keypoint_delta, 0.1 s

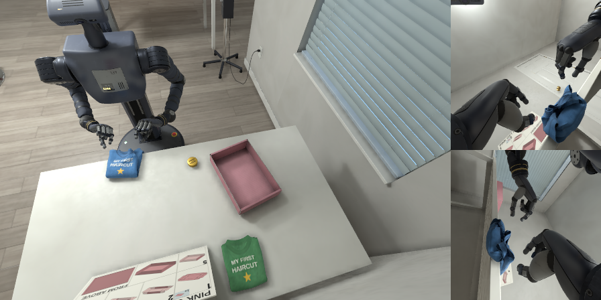R -532 855 553, 35 9 -93, 80 -55 24, 13, tips 15 27 124, 15 66 125, 7 44 75, -10 40 66, -22 39 60. L -375 834 577, -25 21 -95, 42 90 9, 13, tips 15 -27 124, 15 -67 126, 7 -43 74, -10 -40 66, -21 -39 60. Base. Camera 1677, 4 85 53, 100 -5 0

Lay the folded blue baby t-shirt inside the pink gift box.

R499500502503498500496503498t500500500i500500500m500500500r500500500l500500500 L500500503499496499503504500t500500500i500500500m500500500r500500499l500500500 B500500500
